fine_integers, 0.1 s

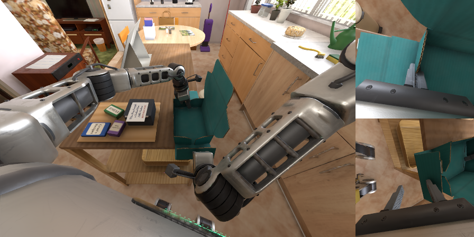R 260 6 887, 46 17 -87, 81 31 49, 59. L 569 117 857, 12 -31 -94, -94 -33 -1, 3. Base. Head 19 50. Camera 109 24 1306, 61 21 -77, 33 -95 0
25954,559,88713,15847,22899,6038,5902,56935,11736,85739,23847,-16878,4189,276,0,0,0,3316,8799

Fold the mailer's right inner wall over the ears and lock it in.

28979,1713,90301,15129,21682,7652,5953,56755,12169,83958,23870,-16886,4009,55,-2,-10,-5,3329,8796
